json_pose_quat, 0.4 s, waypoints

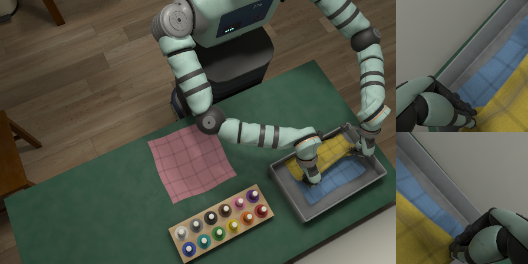R 620 -2 66, -7 0 -100, 100 5 -7, 0, tips 12 36 105, 18 40 105, 4 44 106. L 611 204 66, -20 -1 -98, -98 -4 20, 0, tips 13 -34 106, 21 -41 105, 4 -42 106. Base. Camera 684 -459 1152, -32 17 -93, 44 90 1
{"right": {"position": [0.620, -0.002, 0.066], "rotation": [0.025, -0.691, -0.722, 0.024], "gripper": 0.000, "thumb": [0.012, 0.036, 0.105], "index": [0.018, 0.040, 0.105], "middle": [0.004, 0.044, 0.106]}, "left": {"position": [0.611, 0.204, 0.066], "rotation": [0.074, 0.718, -0.689, -0.069], "gripper": 0.000, "thumb": [0.013, -0.034, 0.106], "index": [0.021, -0.041, 0.105], "middle": [0.004, -0.042, 0.106]}, "base": [0.000, 0.000, 0.000]}

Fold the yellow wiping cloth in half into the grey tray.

{"right": {"position": [0.625, -0.002, 0.061], "rotation": [0.024, -0.691, -0.722, 0.022], "thumb": [0.014, 0.052, 0.098], "index": [0.017, 0.032, 0.101], "middle": [0.004, 0.038, 0.102]}, "left": {"position": [0.618, 0.204, 0.061], "rotation": [0.073, 0.718, -0.688, -0.069], "thumb": [0.015, -0.056, 0.098], "index": [0.016, -0.029, 0.100], "middle": [0.004, -0.034, 0.102]}}
